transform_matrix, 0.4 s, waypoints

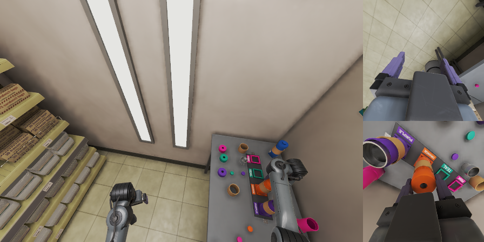R 345 -590 986, 0 0 -100, 94 35 0, 58. L 432 167 1009, 0 0 -100, 0 -100 0, 94. Base. Head -15 48. Camera 236 -20 1798, 64 -17 -75, -25 -97 0
right matrix: -0.350 0.937 -0.002 0.345 0.937 0.350 -0.002 -0.590 -0.001 -0.002 -1.000 0.986; gripper: 0.058
left matrix: 1.000 0.000 0.000 0.432 0.000 -1.000 0.000 0.167 0.000 0.000 -1.000 1.009; gripper: 0.094
base: 0.000 0.000 0.000
head: -0.257 0.841

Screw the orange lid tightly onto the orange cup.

right matrix: -0.351 0.936 -0.002 0.345 0.936 0.351 -0.002 -0.590 -0.001 -0.002 -1.000 0.986; gripper: 0.068
